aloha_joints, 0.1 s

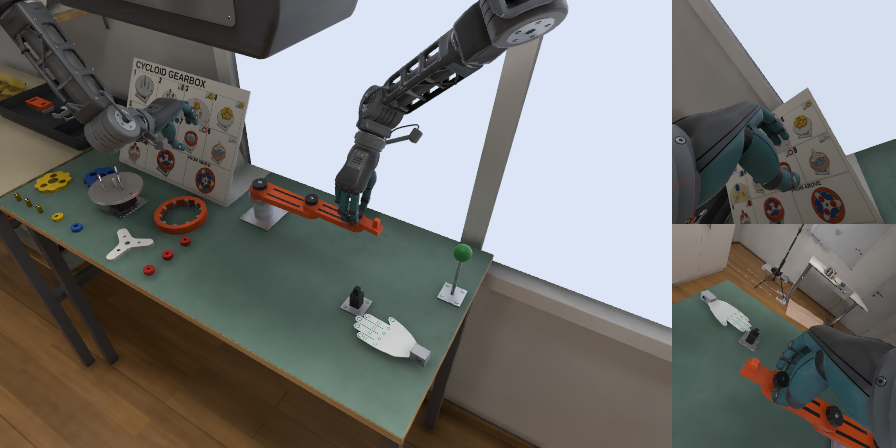R joints 61 5 -127 66 -66 61 53, 285 -31 932, 0 0 -100, -100 1 0, 28, tips 15 26 124, 24 69 125, 7 68 125, -10 40 66. L joints -10 72 -79 109 -66 -81 143, 221 399 1019, 50 15 -85, -81 -25 -53, 52, tips 15 -14 124, 24 -81 126, 7 -80 125, -10 -40 66. Torso joints 683. Base. Camera -370 -406 1555, 63 41 -66, 55 -84 0
[-0.177, 1.248, -1.384, 1.910, -1.159, -1.419, 2.501, 0.54, 0.015, -0.014, 0.124, 0.024, -0.081, 0.126, 0.007, -0.080, 0.125, -0.010, -0.040, 0.066, 1.057, 0.085, -2.210, 1.155, -1.145, 1.062, 0.921, 0.29, 0.015, 0.026, 0.124, 0.024, 0.069, 0.125, 0.007, 0.068, 0.125, -0.010, 0.040, 0.066, 0.683, 0.000, 0.000, 0.000]

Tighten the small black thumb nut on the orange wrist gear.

[-0.176, 1.248, -1.385, 1.909, -1.160, -1.418, 2.502, 0.54, 0.015, -0.013, 0.124, 0.024, -0.081, 0.126, 0.006, -0.080, 0.125, -0.010, -0.040, 0.066, 1.046, 0.086, -2.191, 1.149, -1.173, 1.081, 0.925, 0.28, 0.015, 0.026, 0.124, 0.024, 0.068, 0.125, 0.007, 0.067, 0.125, -0.010, 0.041, 0.066, 0.684, 0.000, 0.000, 0.000]
